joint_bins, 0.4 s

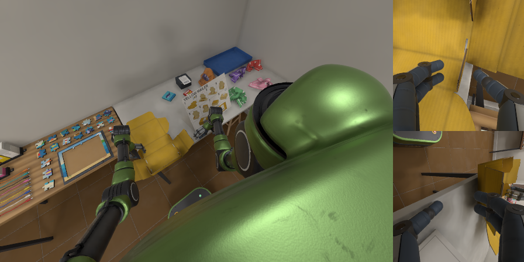R joints 33 9 77 10 -91 -122, 449 -324 52, 2 79 -62, 2 62 79, 49, tips 0 -34 145, 12 32 146, -12 32 146. L joints -16 28 58 -21 -101 -79, 571 79 73, -18 -27 -95, -2 96 -27, 46, tips 0 33 146, 12 -31 147, -12 -31 147. Torso joints 716. Base. Camera 88 -41 925, 40 -30 -86, -59 -80 0

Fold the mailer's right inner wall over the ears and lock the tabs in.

128 128 128 128 128 128 100 128 128 128 128 128 128 128 128 128 128 128 128 128 128 128 71 128 124 127 128 132 128 128 133 128 128 128 128 128
